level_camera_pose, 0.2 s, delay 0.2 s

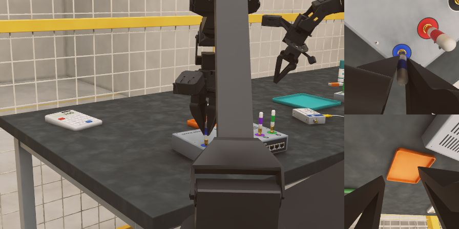R 282 215 1200, -42 89 18, -31 5 -95, 36. L 80 296 967, 0 100 -2, 88 -1 -47, 7. Camera 376, 0 26 97, 100 -2 0
R571554550458589518469505405036 L520574492500600498588499453007

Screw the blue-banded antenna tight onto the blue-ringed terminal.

L520574492500600498524498403000
